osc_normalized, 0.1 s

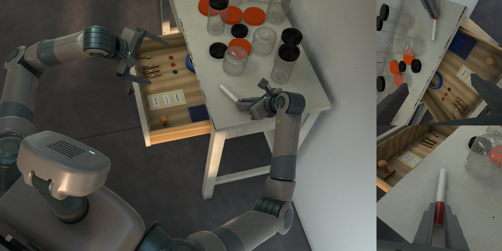R 732 -112 818, 20 62 -76, 95 -31 0, 17. L 613 178 985, 59 -30 -75, -79 0 -61, 128. Camera -58 -324 2012, 44 24 -87, 52 -85 3

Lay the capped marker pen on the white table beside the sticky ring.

[-0.003, 0.002, -0.001, 0.000, 0.000, 0.000, 0.44, 0.000, 0.000, 0.000, 0.000, 0.000, 0.000, -0.99]
